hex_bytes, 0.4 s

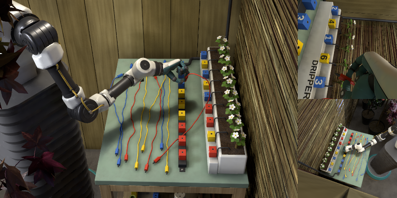R 134 1070 1381, 79 53 -30, 47 -22 86, 1, tips 18 35 106, 18 57 108, 7 45 63, -10 43 56, -22 42 51. Base. Camera 1242, -2 65 76, 100 4 0

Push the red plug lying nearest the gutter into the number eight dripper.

611623BDEA1D4A2706FF9800800800800800800800800800800800800800800800800800800
